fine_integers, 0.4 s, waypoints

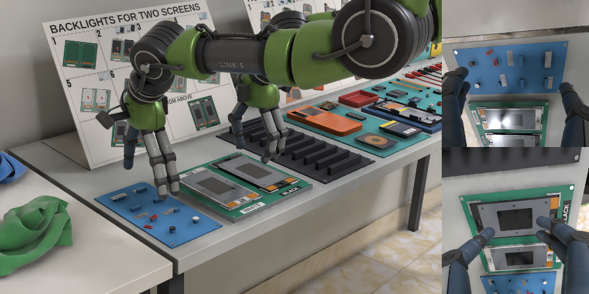R 432 67 863, 0 0 -100, -100 0 0, 59, tips 0 -39 146, 12 38 146, -12 37 147. L 458 302 869, -7 1 -100, 98 -17 -7, 126, tips 0 75 145, 12 -74 147, -12 -74 147. Base. Camera -379 924 1366, 67 -63 -39, -68 -73 3
43182,6723,86341,-22184,22229,17,5937,0,-3880,14580,1151,3795,14637,-1151,3739,14656,45820,30176,86879,-23606,-19973,684,12610,0,7450,14537,1152,-7406,14654,-1151,-7407,14654,0,0,0

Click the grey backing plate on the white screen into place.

43147,6724,86368,-22182,22228,6,5989,0,-3908,14582,1152,3832,14640,-1151,3777,14660,43656,33358,91319,-23882,-20469,55,12610,0,7465,14529,1152,-7410,14652,-1152,-7410,14652,7,2,0
